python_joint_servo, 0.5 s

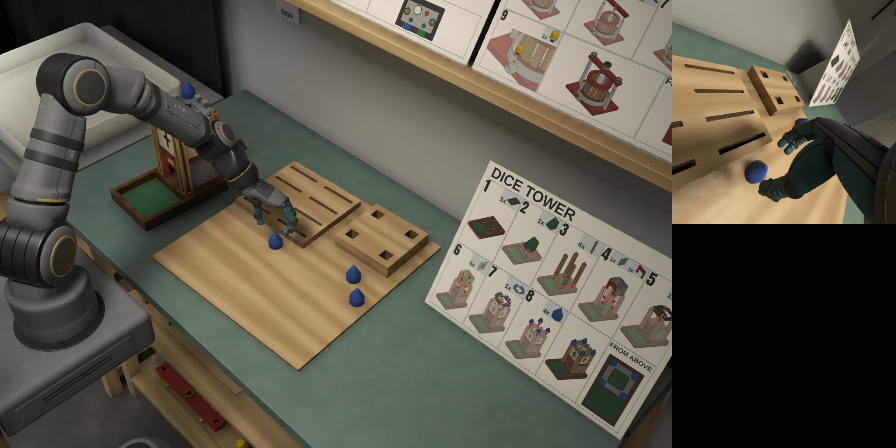R joints -28 36 -24 108 -40 34 107, 504 -36 69, 0 1 -100, 43 -90 -1, 47, tips 13 9 105, 20 69 105, 5 69 105. Torso joints 578. Base. Camera -201 -939 1119, 51 53 -68, 71 -70 0
arm.servo_j([-0.495, 0.622, -0.419, 1.891, -0.699, 0.595, 1.867])
arm.gripper.move(0.047)
arm.move_thumb(0.013, 0.009, 0.105)
arm.move_index(0.020, 0.069, 0.105)
arm.move_middle(0.005, 0.069, 0.105)
torso.move(0.578)
base.move(0.000, 0.000, 0.000)

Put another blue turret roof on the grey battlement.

arm.servo_j([-0.518, 0.771, -0.436, 1.861, -0.714, 0.512, 1.964])
arm.gripper.move(0.032)
arm.move_thumb(0.013, 0.015, 0.105)
arm.move_index(0.020, 0.059, 0.105)
arm.move_middle(0.005, 0.059, 0.105)
